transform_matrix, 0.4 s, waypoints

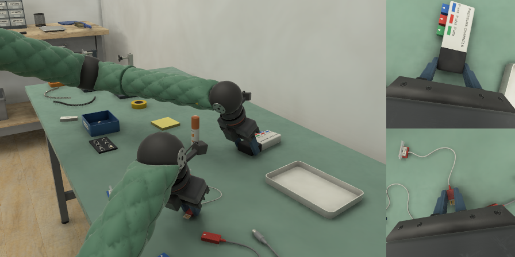R 666 236 17, 22 45 -86, 90 -44 0, 17. L 811 550 19, 35 36 -86, 72 -70 -1, 58. Camera 717 -424 500, -6 91 -40, 100 7 0
right matrix: 0.383 0.897 0.222 0.666 0.775 -0.443 0.451 0.236 0.503 0.000 -0.864 0.017; gripper: 0.017
left matrix: 0.605 0.717 0.346 0.811 0.617 -0.697 0.364 0.550 0.503 -0.007 -0.865 0.019; gripper: 0.058

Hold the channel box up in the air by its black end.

right matrix: 0.386 0.896 0.219 0.696 0.777 -0.444 0.445 0.238 0.496 -0.002 -0.868 0.047; gripper: 0.000
left matrix: 0.603 0.715 0.353 0.783 0.619 -0.699 0.359 0.528 0.503 0.002 -0.864 0.059; gripper: 0.048
